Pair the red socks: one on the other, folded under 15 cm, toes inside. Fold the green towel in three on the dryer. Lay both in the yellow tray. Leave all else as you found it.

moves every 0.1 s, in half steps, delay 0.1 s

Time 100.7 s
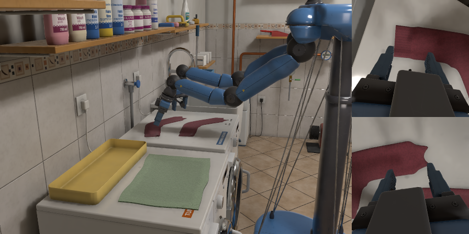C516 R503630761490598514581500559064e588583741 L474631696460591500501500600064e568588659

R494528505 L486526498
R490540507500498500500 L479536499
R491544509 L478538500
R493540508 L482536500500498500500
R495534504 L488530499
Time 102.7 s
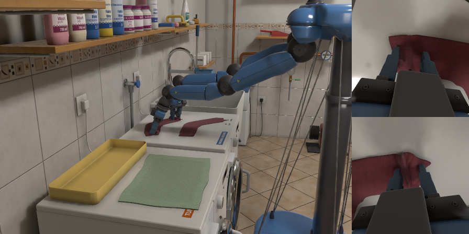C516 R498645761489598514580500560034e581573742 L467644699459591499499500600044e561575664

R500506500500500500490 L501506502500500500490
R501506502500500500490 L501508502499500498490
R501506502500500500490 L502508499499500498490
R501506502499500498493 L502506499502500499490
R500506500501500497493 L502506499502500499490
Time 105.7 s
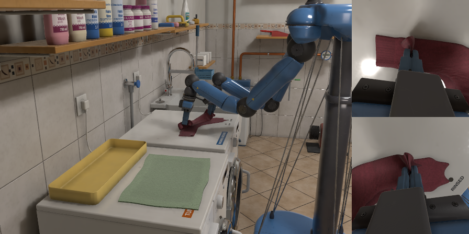C516 R550636754484593534590500543006e630616732 L511637705483598503519500598004e584601660

R519530489 L516532482500504500500
R514520491500502500500 L510522489
R509514496500502500540 L506512493500500500540
R504506500498500501540 L505506496500500500540
R505502502498500501540 L502502495500500500540
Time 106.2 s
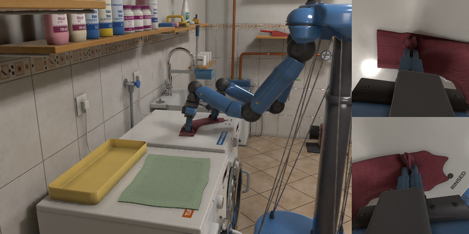C516 R554643752485593534591500542006e637618731 L515643701483598504520500598004e589606656

R516498506499500503540 L498500486502500499540
R526498508498500505540 L496498473505502497540
R536498511498498505540 L497498461508502498540
R542502513498498505537 L495502456508500498535
R532508511498500505500 L495508467
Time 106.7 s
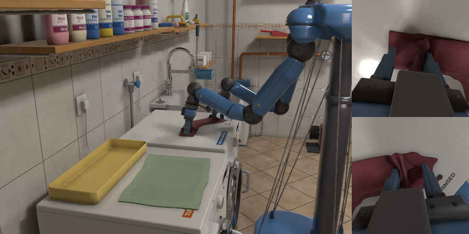C516 R561643754481593532590504542046e644620732 L514643694484598508521495598063e590608652

R520514508497500504460 L498514481502500499460
R506510504499500503460 L499510494502500499460
R495506498500500500460 L502504504500500500460
R489506496500500500460 L502504510500500500460
R481504493500500500460 L501504517500500500460
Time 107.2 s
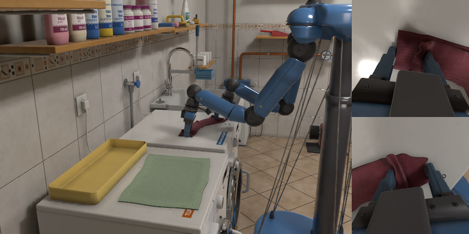C516 R565644755479592532590506542064e650621732 L514645691484598510521493598059e590609649

R479504492500500500460 L501504520500500500460
R480506492500500500464 L502504519500500500464
R483506493 L503506516
R487506495 L502506514
hold
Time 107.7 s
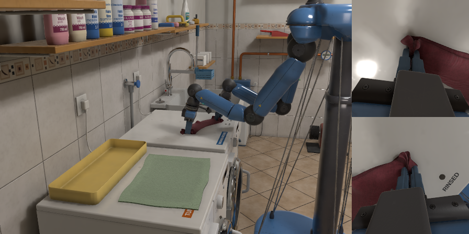C516 R559644753478592531590508542007e646620731 L515645696484598511521492597007e590608651

hold
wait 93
R497504499
R494490496500496496500 L499506503505500496500
R489472492501490493500 L499506503511502490500
R474448477503482492500 L498504501517502485500
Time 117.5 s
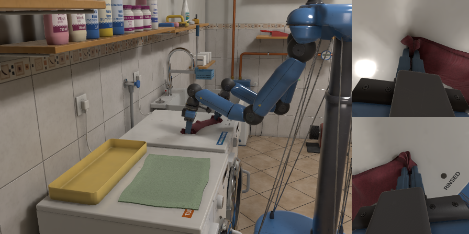C516 R558643752479593531590506543007e644620731 L515645697486598512521491597007e590608651

R461434461503478492500 L499502498525502479500
R448442447504476494500 L499502498529504477500
R437462437503474496500 L500500500527504478500
R434488432501476493500 L500498500523502483500
R436512435501476484500 L500498500516502488500
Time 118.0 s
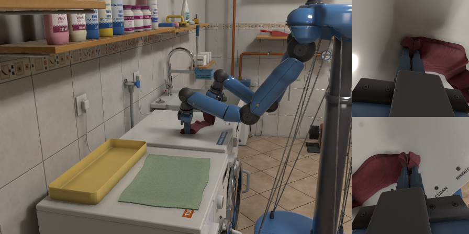C516 R545629739478593529578499563007e628615728 L515644697505593536520464591007e585606647

R449532449500478476500
R465544464498482472500
R479542479499486479500
R490534487498488487519
R497520495
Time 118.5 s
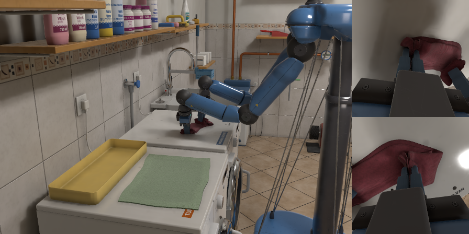C516 R534638728493596527565484574007e613607723 L514644697509591540519459589007e583605646

hold
hold
hold
hold
R499500498
R495496494498500501500
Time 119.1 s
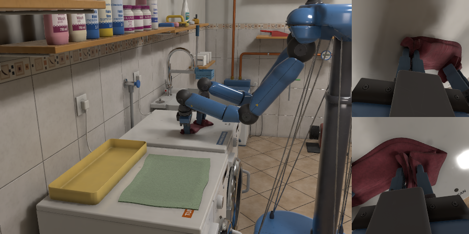C516 R534640727494596526563483576026e613607723 L515644697509591540519459589007e583605646

R489488485495498504500
R482474475490498511500
R478460473484498517500
R490446487484496523500
R507442510485496525506 L501498502
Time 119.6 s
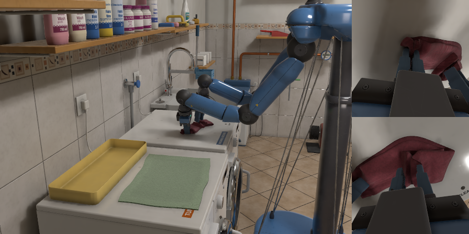C516 R530635722486597519563494578026e612606723 L515644697509591540519459589007e583605646

R531462538487498519500 L504488505497502504500
R550486563490498511511 L506476508493504508500
R557498573492498506500 L510456515487506515500
R557500573494498505505 L515440522481510520500
R557502573494500505500 L522436532477512522500
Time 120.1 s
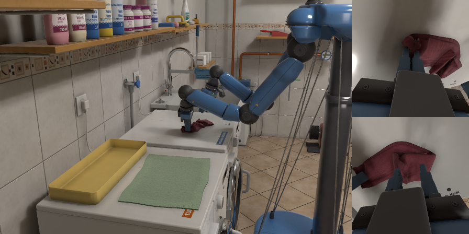C516 R537626732471595508560512579037e624613730 L515641698506593536523463590007e584606648

R559502572494500505505 L529440542477512522500
R559500572494498505500 L535448550477512522500
R557500573494498505506 L538460557477512522500
R558500575494500505500 L540472561477512522500
R560500575492500506505 L541484563475512521500
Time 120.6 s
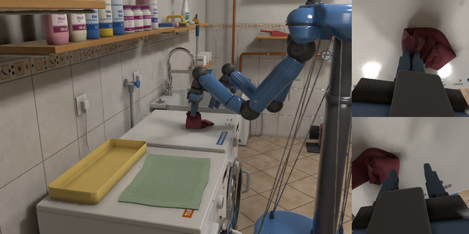C516 R555626754465594500558521579053e638618737 L524624711486598514539492592007e588604660

R559500574492498506500 L540498561474512519500
R555500569494498507500 L538510557473512517500
R544500555498500505500 L534526553473512517500
R528500535499500503500 L530538545473512517500
R512500516 L523548534472512516500
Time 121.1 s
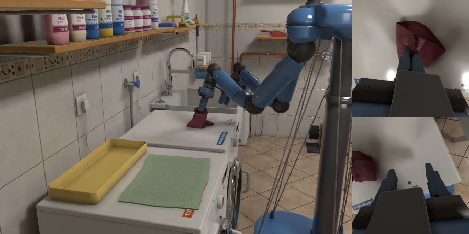C516 R570626773459591494555530578058e648620740 L535625728468595492548523585007e597601673

R502500504500502500503 L516552524474512515500
R499500498 L511542515481510511500
R499500498500500500500 L506528508488506508521
L504514503
L503504501498500501500
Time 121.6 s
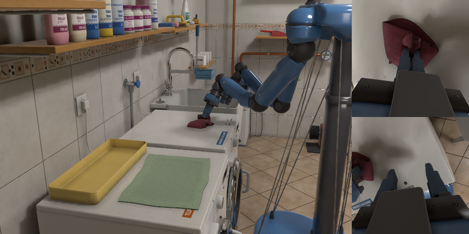C516 R572626775458591494555531577060e648620740 L539636734456587476551546573007e603600679

R500498500
hold
hold
L500498500
L505494506
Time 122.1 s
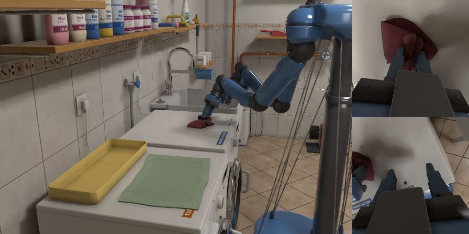C516 R572626775458591494555531577061e648620740 L539637734455586476551547573028e603600679

L511486515
L524474522502500499503
L534462526505502497517
L538452506513502494500
L536446478522504490521
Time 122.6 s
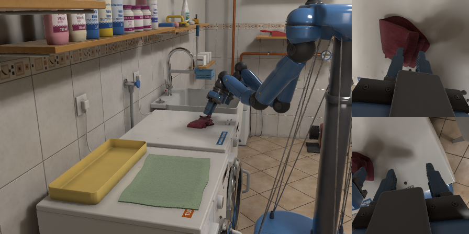C516 R572626775458591494555531577061e648620740 L544631739456587478552545573035e604598682

L531450468528506493500
L525460468530506499504
L519472475524504500500
L512480483515504499500
L506490493507502501500
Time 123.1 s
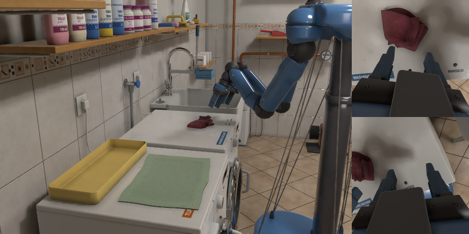C516 R572626775458591494555531577061e648620740 L552619732459591502557524579060e608607671

hold
hold
hold
R490496485503498501500 L500502482503498501500
R477490466504496500500 L502504462507494501500
